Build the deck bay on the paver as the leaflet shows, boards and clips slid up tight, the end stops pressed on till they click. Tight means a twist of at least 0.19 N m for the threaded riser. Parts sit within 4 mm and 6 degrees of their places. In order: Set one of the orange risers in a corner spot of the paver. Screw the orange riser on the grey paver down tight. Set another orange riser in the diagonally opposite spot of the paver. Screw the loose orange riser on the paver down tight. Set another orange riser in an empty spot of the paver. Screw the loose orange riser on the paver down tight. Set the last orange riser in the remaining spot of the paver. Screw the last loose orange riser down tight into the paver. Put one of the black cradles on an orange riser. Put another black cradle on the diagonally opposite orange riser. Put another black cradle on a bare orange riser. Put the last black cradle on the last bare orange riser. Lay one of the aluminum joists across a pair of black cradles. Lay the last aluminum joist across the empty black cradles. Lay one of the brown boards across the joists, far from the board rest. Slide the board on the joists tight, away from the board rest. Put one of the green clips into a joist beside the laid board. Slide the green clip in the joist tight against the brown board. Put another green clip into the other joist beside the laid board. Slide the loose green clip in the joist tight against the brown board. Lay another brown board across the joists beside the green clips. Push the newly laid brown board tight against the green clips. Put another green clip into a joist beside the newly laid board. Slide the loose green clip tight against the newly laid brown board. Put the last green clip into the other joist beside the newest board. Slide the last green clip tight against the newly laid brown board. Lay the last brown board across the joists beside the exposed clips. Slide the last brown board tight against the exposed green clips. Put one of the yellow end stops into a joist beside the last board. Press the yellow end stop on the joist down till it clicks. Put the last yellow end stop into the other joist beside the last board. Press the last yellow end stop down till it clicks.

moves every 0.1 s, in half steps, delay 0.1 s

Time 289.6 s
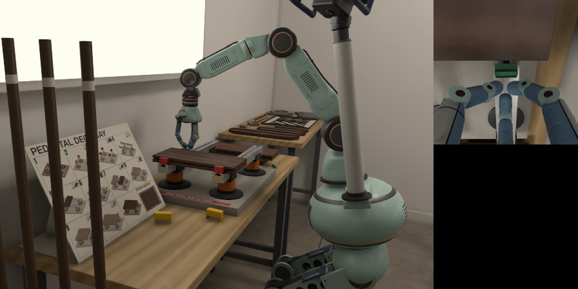C513 R473589624500600500438500578011t500486646i512506646m489506646e552491615

hold
hold
R500502500
R501506498
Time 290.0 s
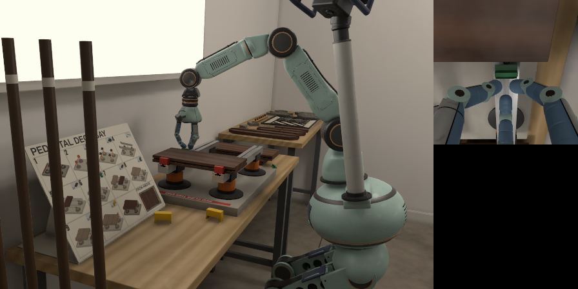C513 R473589624500600500438500578013t500486646i513507646m488507646e552491615

R501510498
R500510500
R498508499
R497506494
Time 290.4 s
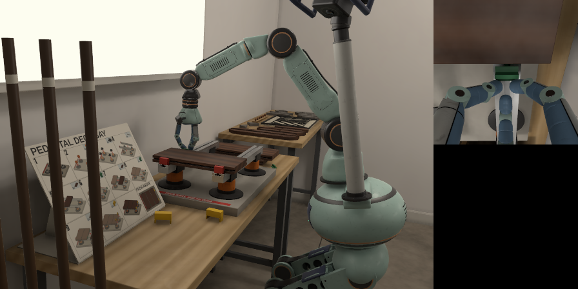C513 R473591624500600500438500578012t500487646i512507646m487507646e551492615

R495504488
R494504486t500498501
R494504486i501500501
R496504486
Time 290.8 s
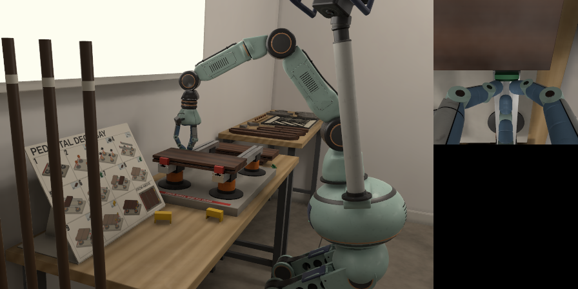C513 R472591622500600500438500578012t500487646i512507646m487507646e551492614

R497502489
Rt500497502i502500501
hold
Rt500496502
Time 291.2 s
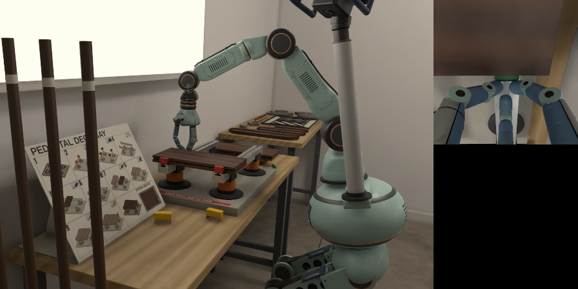C513 R471591621500600500438500578012t500487646i512508647m487507646e550492614

Ri502499501
R500492500i503499501
R503472504
R509462514500498500500t500497501i501500500
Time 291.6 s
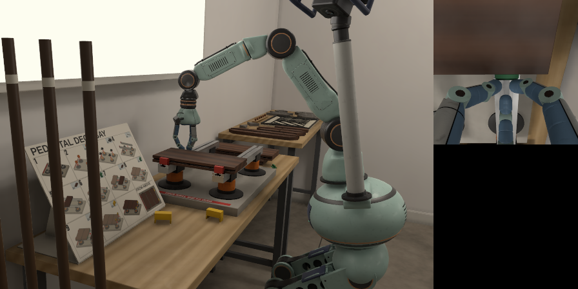C513 R471588621500600500438500578015t500484648i514507647m487507646e551491614

R521468529499496497500t500501499i499501499
R531478544498494495500t500502499
R543488556497490492500
R554494569496488491500
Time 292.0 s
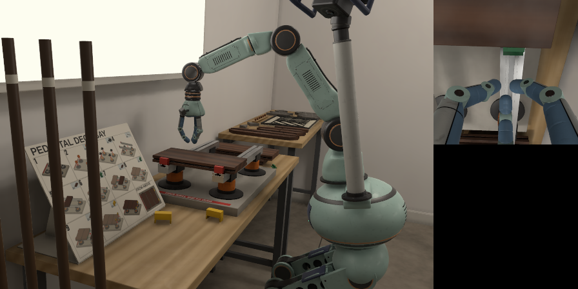C513 R478583630503600499434503575014t500485647i513507646m487507646e556488617

R567500583495486488500
R575504594495484488500
R576506596495484488500
R576508596493482487500
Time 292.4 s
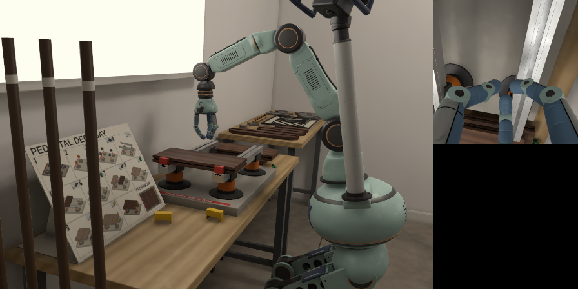C513 R494584650512599495426512566013t500485647i513507646m487507646e561487623

R576508596493482487500
R577510599493484487500
R577510597493484487500
R577508597493482487500
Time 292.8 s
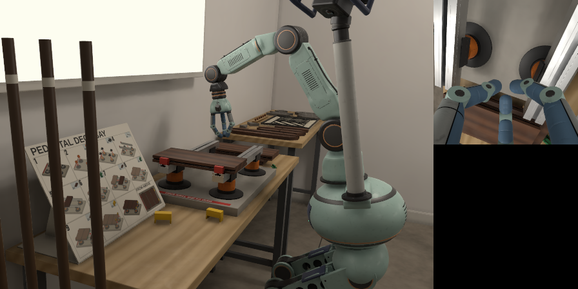C513 R511585671521597490420523555013t500485647i513507646m487507646e562488631

R577508599493482487500
R577510599493484487500
R577510599492484489500
R570512587494484490500
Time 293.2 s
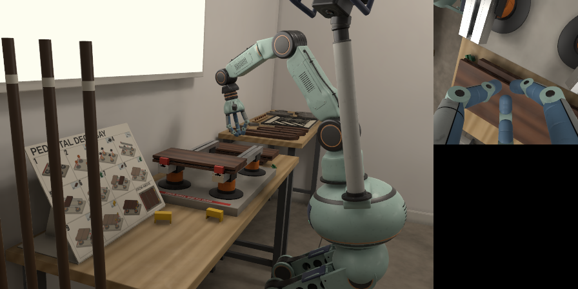C513 R529587693530594487416533543013t500485647i513507646m487507646e563492641

R557514571494488490500
R543514556495490493500
R533514545497492494500
R524518531
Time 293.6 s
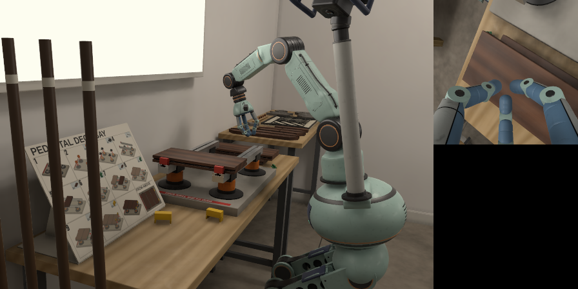C513 R539590706537592485415540534013t500485647i513507646m487507646e562497650

R515528519499498497500
R507524508
R503512504500498500500
hold
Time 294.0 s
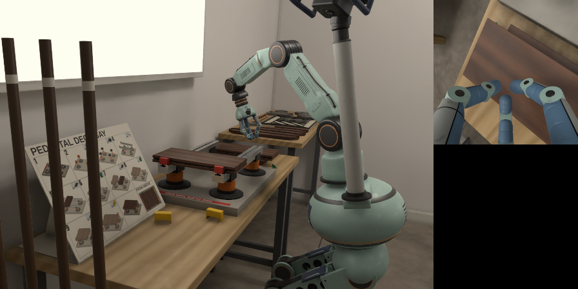C513 R541594709538591485415541533013t500485647i513507646m487507646e562499652

hold
hold
Rt500495501i504502502m496503502
Rt500471505i525514506m475515506
Rt500438500i556532500m444532500
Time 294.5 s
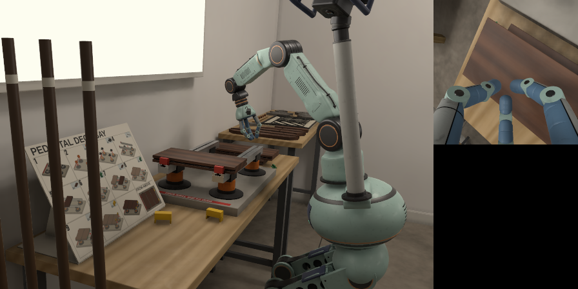C513 R541594709538591485415540533028t500477649i518511649m482511649e562499652

Rt500424488i572542485m428541485
Rt500436477i561535476m439535476
Rt500463479
Rt500482486
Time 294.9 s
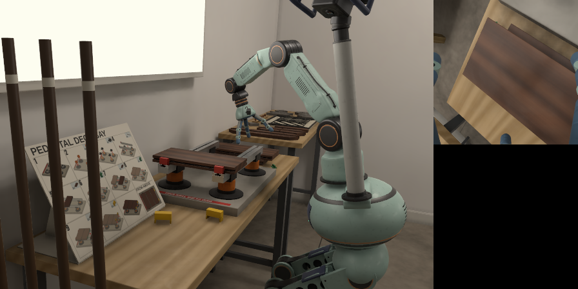C513 R541594708538591485415540533142t500398634i590552634m410552633e562499652

Rt500493494
Rt500493494
Rt500500498
Rt500502500i499500500m501499501
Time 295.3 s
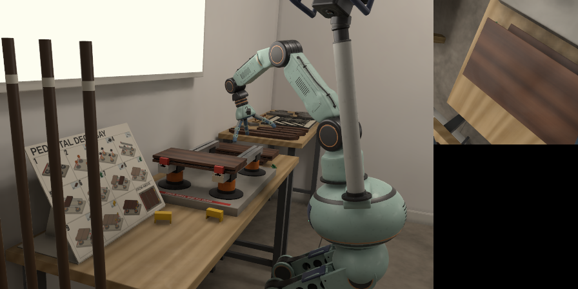C513 R541594708538591485415540533142t500390627i595555629m405555629e562499652

R500512500t500513510i489494508m512493509
R502530501i489494508
R502540501t500502502i499500501m500500501
R502538501t500511506i484491509m514492508
